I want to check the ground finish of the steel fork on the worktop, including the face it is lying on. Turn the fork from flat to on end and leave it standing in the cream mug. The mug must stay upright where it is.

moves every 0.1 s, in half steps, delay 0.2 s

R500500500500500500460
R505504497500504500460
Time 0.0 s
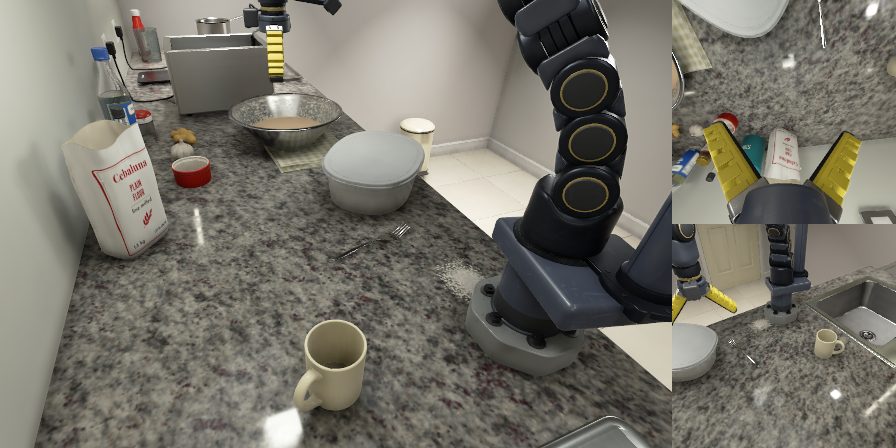C535 R478537418499600501511501401088e517474392

R514510494500508500460
R526518491502520501460
R533524486506536502500
R538530482508550502500
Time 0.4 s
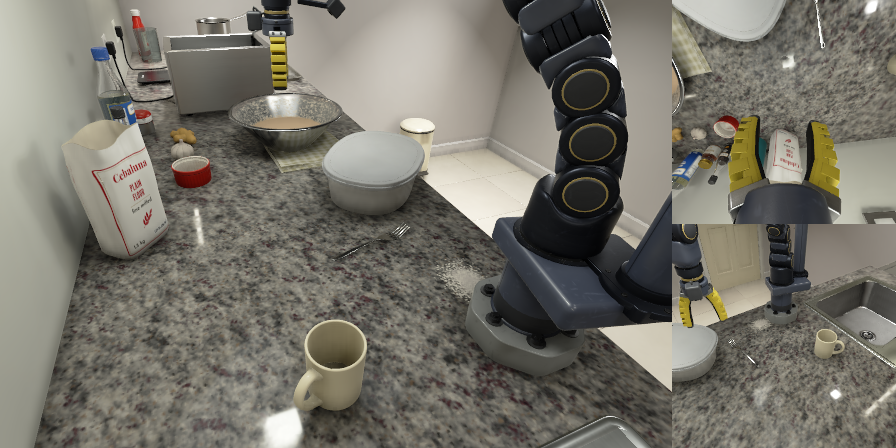C535 R482540417499600502500502400032e520474392

R545536481508560502500
R547538482508562502500
R545540480508564502500
R543542479506564502500
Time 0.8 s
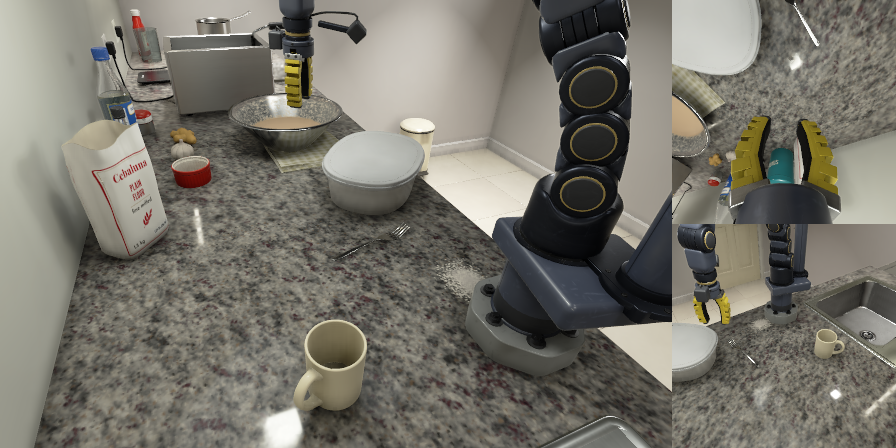C535 R490547413499600507463506407031e525472386

R545542481508564502500
R542542483508562502500
R540546482508564502500
R538548482508564502500
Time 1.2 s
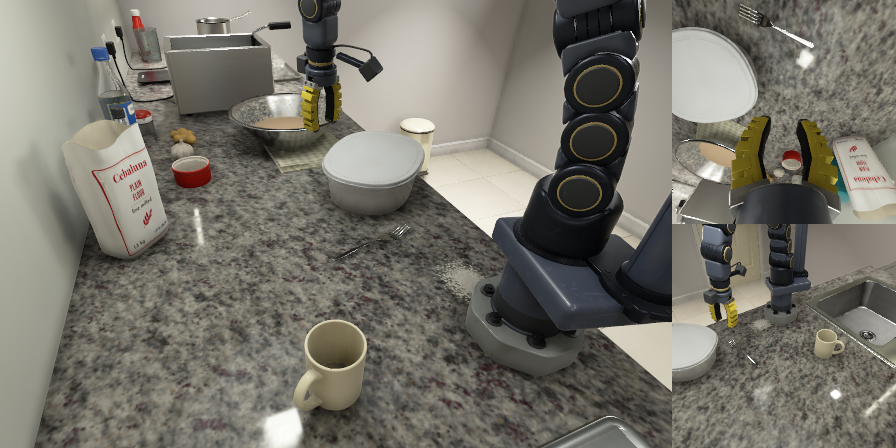C535 R501557409502599513421510439031e526473380

R537548486508562502500
R537550486508562502500
R533550485507564504500
R531552486507564504500
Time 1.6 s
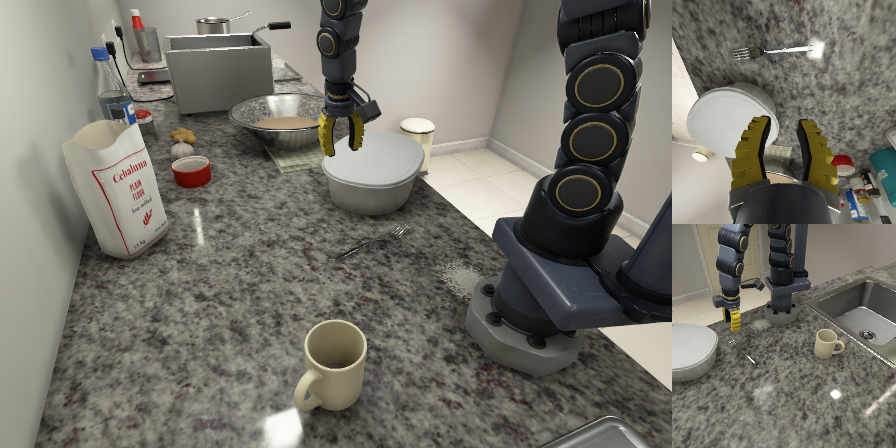C535 R509568406507598516402510482031e523479374

R529554487508564502500
R526556489508562502500
R524558488508562502500
R522560489508562502500
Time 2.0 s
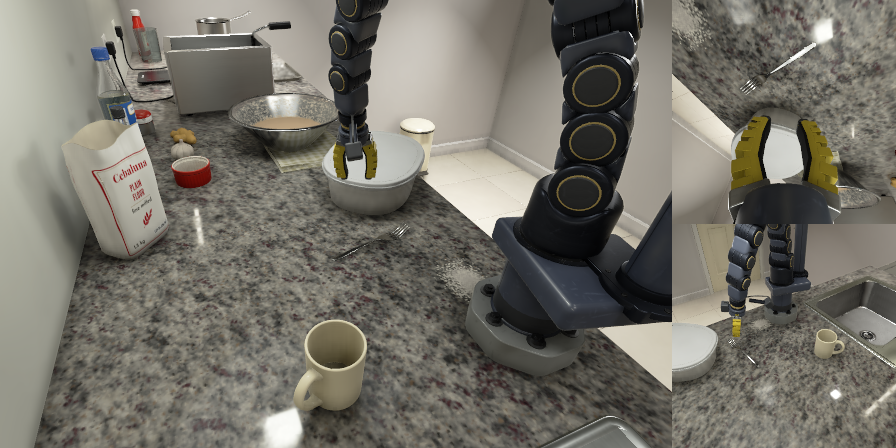C535 R514578403512598517403507524031e518488372

R517560492508562502500
R514560494508562502500
R510556494508558502500
R507550496505550504500
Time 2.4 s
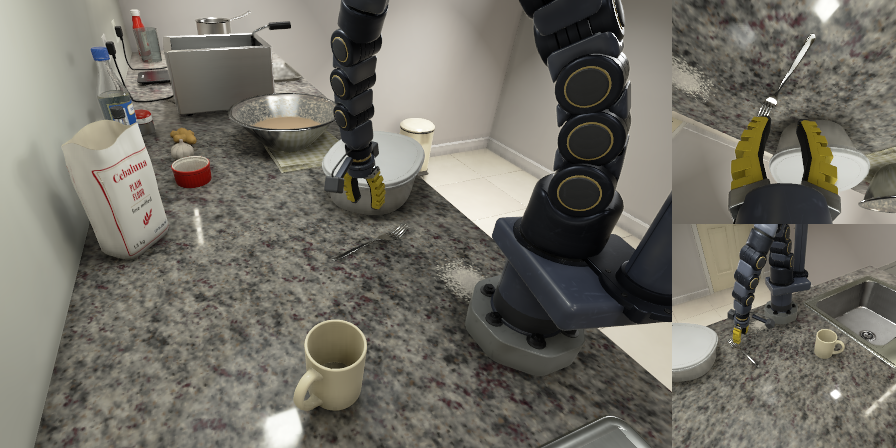C535 R519593401519597515428503569031e512500372

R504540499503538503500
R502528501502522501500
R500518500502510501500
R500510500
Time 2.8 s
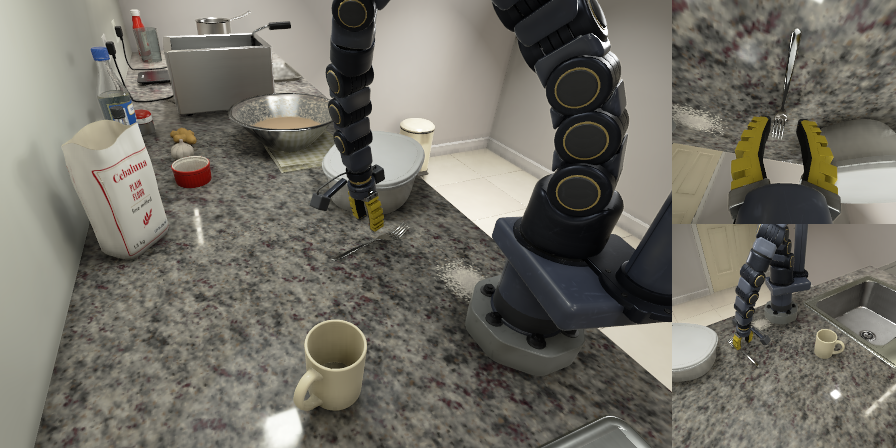C535 R519601401521597513446500584031e509508374

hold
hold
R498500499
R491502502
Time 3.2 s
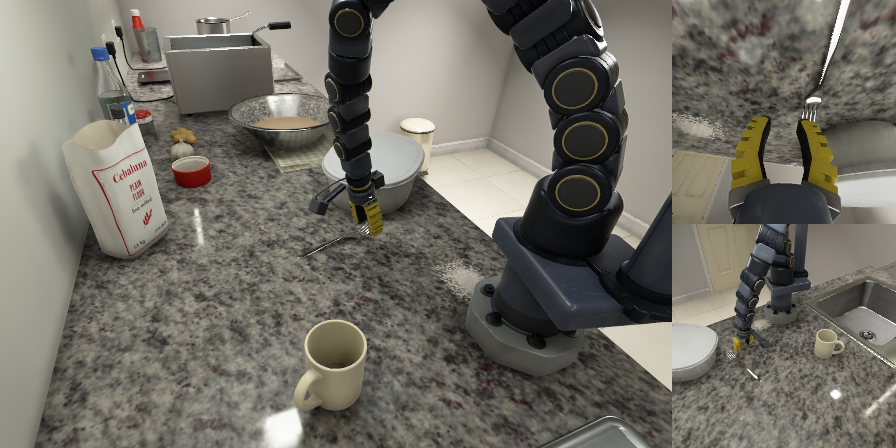C535 R519602401520597513447500585031e508509375

R481504503
R461508506
R445512505
R438514505
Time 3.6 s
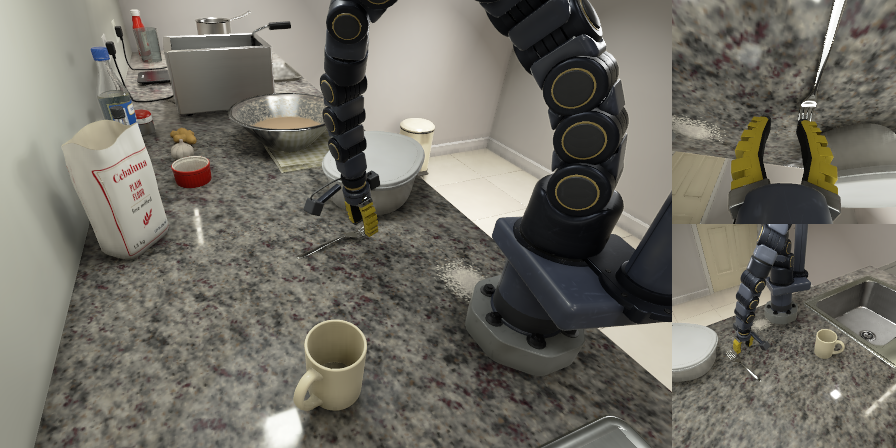C535 R513603402520597513447500585031e506511373

R447514504500498500500
R463510504
R479504502
R489502501
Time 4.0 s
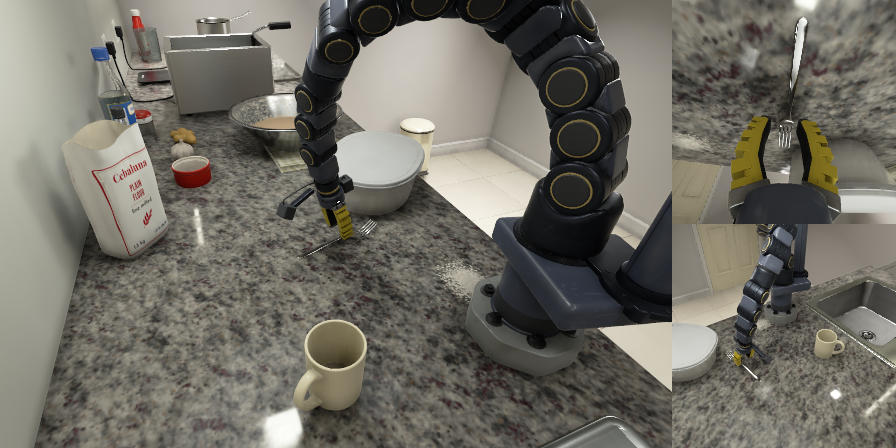C535 R504606402521597513446500584031e504516372

hold
hold
hold
R498510499502500499500
R498522499504498495500e493520504
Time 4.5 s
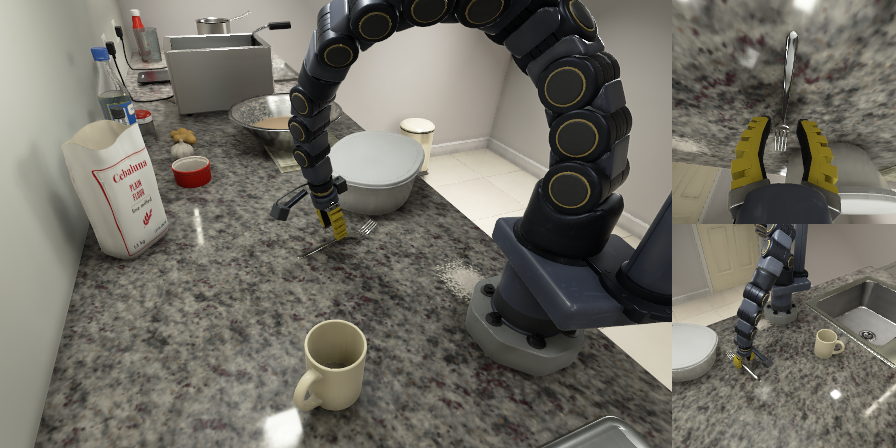C535 R502606402520597513446500584031e504516372

R498532499504496493500e492528508
R500538500505496491500e492534508
R500530500504498493500e494528507
R496518499503498497500e495516503
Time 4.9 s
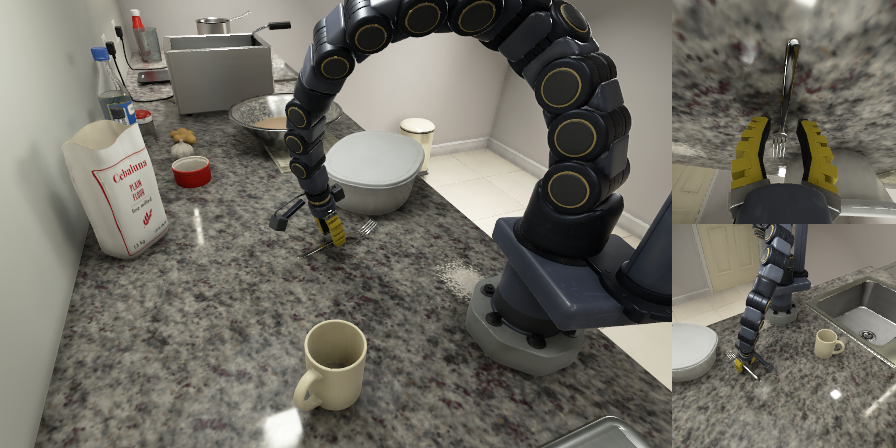C535 R502613402526595517444500583031e502522374

R498508499
R501506498500500500490
R501506498500500500490
R500506500500500500490
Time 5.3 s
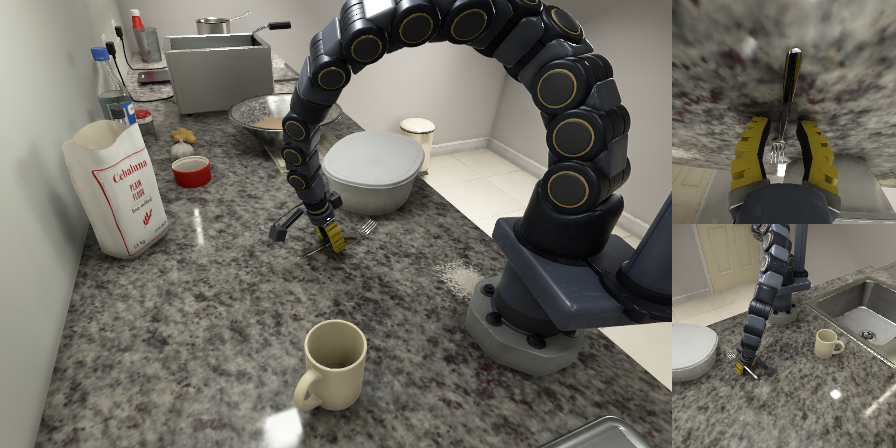C535 R502614402526595518444500583027e502524374

R501506498500500500490
R501506498500500500490
R500506500500500500491
R502506501499500502493
